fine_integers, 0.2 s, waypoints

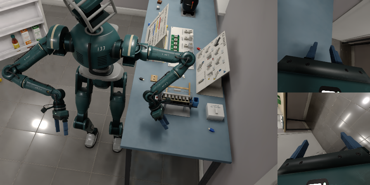R 474 -98 111, 68 21 -71, -44 -66 -61, 106. L 320 483 105, 37 61 -70, 91 -10 40, 41. Base. Camera 1168 364 1371, -64 -5 -76, -14 99 6
47384,-9768,11064,-23569,9228,-8262,10627,32032,48329,10537,-19022,-19854,-11348,4052,0,0,0

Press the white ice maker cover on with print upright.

47390,-9770,11069,-23575,9234,-8266,10627,29851,53657,10807,-16728,-22725,-10324,4052,3,2,-5
